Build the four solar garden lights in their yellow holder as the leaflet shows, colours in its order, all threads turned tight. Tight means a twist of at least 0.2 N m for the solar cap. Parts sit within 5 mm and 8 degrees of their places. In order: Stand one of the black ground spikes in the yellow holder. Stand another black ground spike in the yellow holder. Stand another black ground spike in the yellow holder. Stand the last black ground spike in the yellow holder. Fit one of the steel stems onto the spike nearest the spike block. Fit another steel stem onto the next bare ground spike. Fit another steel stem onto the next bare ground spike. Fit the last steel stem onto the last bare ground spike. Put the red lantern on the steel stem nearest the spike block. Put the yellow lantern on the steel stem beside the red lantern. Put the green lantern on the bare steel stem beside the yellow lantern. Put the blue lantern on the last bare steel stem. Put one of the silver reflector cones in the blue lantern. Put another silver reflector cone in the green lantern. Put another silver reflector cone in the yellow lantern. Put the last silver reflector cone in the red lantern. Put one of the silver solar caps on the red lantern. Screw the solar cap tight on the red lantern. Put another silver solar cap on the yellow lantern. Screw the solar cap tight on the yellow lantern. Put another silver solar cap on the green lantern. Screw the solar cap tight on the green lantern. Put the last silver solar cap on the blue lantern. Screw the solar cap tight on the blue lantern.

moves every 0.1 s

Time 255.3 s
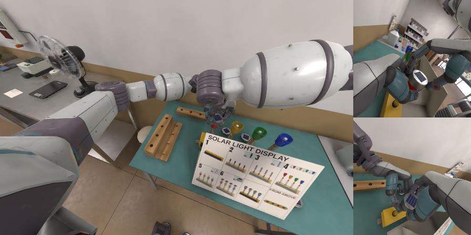C549 R552605347501600502590498544051t517522653i535594655m510593654e625513293 L552615348485544411401500517024t520473653i522413655m509444579e434579354

Ri500501500m500501500 Lt500500499i500499500
Rt501498500i500502500m500502500 Lt500502500i500498500
Rt502495500i500505500m500506500 Lt500506500i499493499m500501503
Rt503495500i499504500 Lt501508500i499493499m500502508
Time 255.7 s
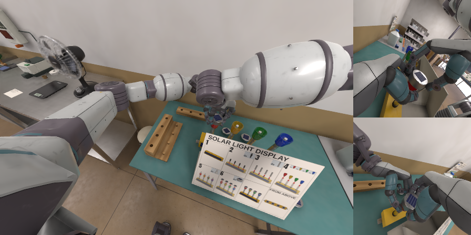C549 R552605347501600502590498543056t518520653i535597655m509596655e625514293 L552615348485544411401500516028t520475653i522410655m509444579e434579354

Rt503497500i499501500m500503500 Lt501505501i499495500m500502509
R500499500t502500500 Lt501501501i500499500m500501509
R500489500t502500500i499500500 L501496508t501502501i500498500m500500506
R500477500 L503491518m500499504
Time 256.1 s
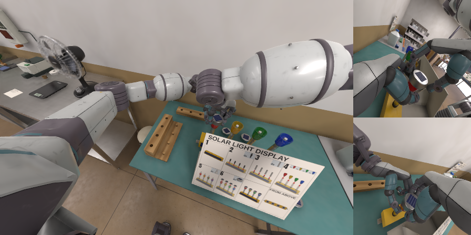C549 R552604347501600502590498543061t520517653i534598655m509599655e625513293 L552615349485544411401500516034t521480653i521405655m509446590e434579354

R500479500m500501500 L504488523t500501500
R500492500 L504490522i500499500
L503494515m500500501e510494504
R500500501
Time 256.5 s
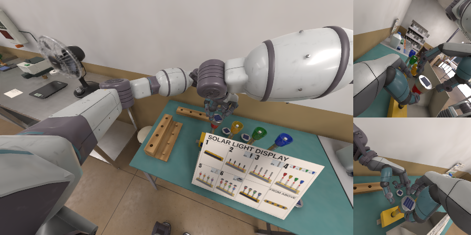C549 R552598347501600502590498543061t521517653i534599655m509600655e626510292 L554610358485544411401500516037t521481653i521403655m509445592e440576356

hold
hold
hold
L500500500
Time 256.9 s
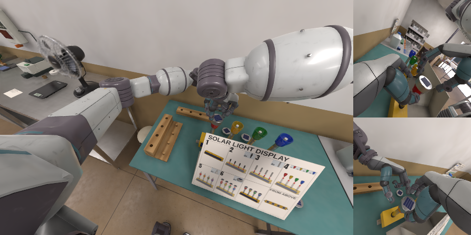C549 R552598347501600502590498543062t521517653i534599655m509600655e626510292 L554610358485544411401500516036t521481653i521403655m509445593e440575356

hold
L500501500
hold
hold
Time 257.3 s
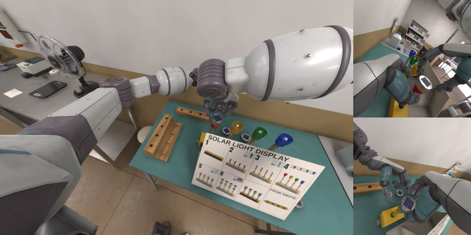C549 R552598347501600502590498543062t521517653i534599655m509600655e626510292 L554610358485544411401500516036t521481653i521403655m509445593e440576356

hold
Re497493500
Re494481499 L500500500
Re490474499
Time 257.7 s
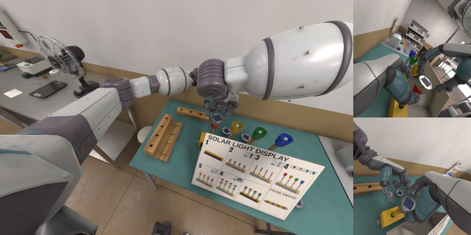C549 R552598347501600502590498543062t521517653i534599655m509600655e624507292 L554610358485544411401500516036t521481653i521403655m509445593e440576356

Re488472499
Re486472499
Re490477498
hold
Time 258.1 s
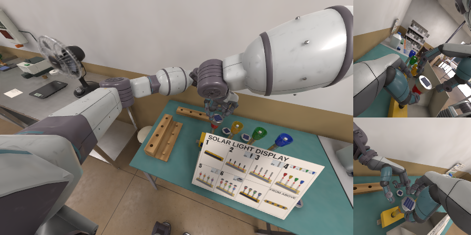C549 R552598347501600502590498543062t521517653i534599655m509600655e620496291 L554610358485544411401500516036t521481653i521403655m509445593e440576356

hold
hold
hold
hold
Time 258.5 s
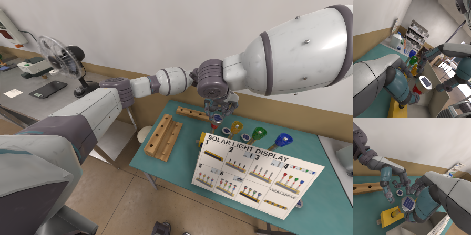C549 R552598347501600502590499543062t521517653i534599655m509600655e619495291 L554610358485544411401500516036t521481653i521403655m509445593e440576356

R507488505499505500500t500498500i500502500m500501500 L488496504
R517479511499510501500t500495500i500505500m500504500 L475492509
R529483520498514501500t500495500m500505500e507495491 L465488514e474491500
R539497525497517500500e507503496 L460487514e472490500
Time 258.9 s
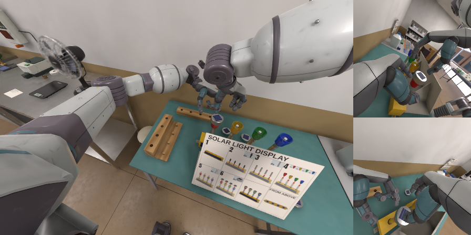C548 R561592353500600499596500528070t521513653i534603655m509604655e622493289 L543607363485544411401500516037t521481653i521403655m509445593e433574356

R542513527498518500500e506513502 L458487516e471490498
R540526526498518500500e504521507 L457488517e472491497
R535535522498517500500e501526512 L457490517e474492497
R530541519498517499500e498530515 L457495516e476494496
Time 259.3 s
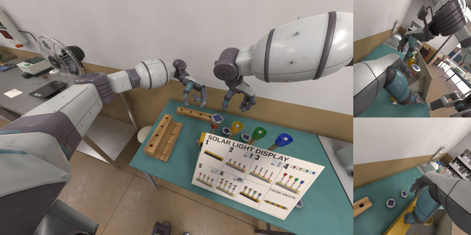C549 R577604363498600495600502502071t521512653i534604655m509605655e623501290 L524602369486544411401500516037t521481653i521403655m509445593e420570354

R524545515498517499500e495533517 L466508512e485501496
R520548513498517500500e493534517 L476521509e493506496
R516551511499517500500e492536517 L482524507
R514552509499517500500e491538516 L484516507
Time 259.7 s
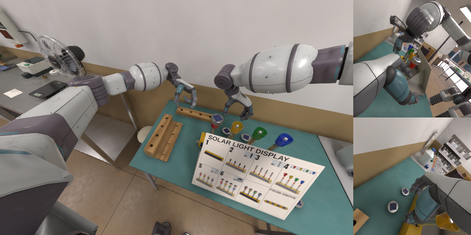C549 R585625368496600493597502476071t521512653i534604655m509605655e621516297 L514609373486544411401500516037t521481653i521403655m509445593e415571352

R511552507499517500500e490540515 L490507504
R508552504498517500500e489541514
R505550502498516500500e488540513
R503546502499514500500e488536510
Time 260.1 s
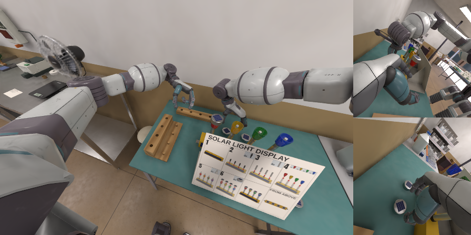C549 R588647370494599490588501453071t521512653i534604655m509605655e616534304 L512610374485544411401500516037t521481653i521403655m509445593e414572352

R502537502500512500500
R501529500499509500500
R500516500500505500500
R499505500
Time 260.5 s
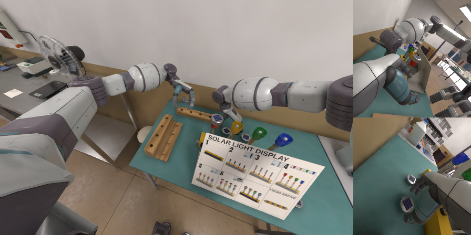C549 R589657370492599490582501443071t521512653i534604655m509605655e613545306 L512611374485544411401500516037t521481653i521403655m509445593e414572352

hold
hold
hold
hold
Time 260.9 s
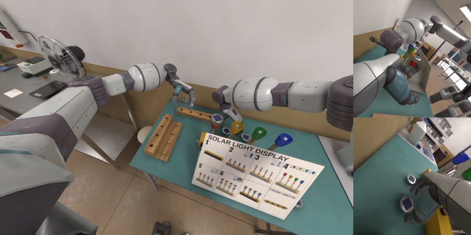C549 R589657370492599491582501443071t521512653i534604655m509605655e613545306 L512611374485544411401500516037t521481653i521403655m509445593e414572352

R499508499t500502500i500498500m500497500
R499516497t500507500
R499521497t500502500i500499500m500499500
R500517499t500503500i500499500m500499500
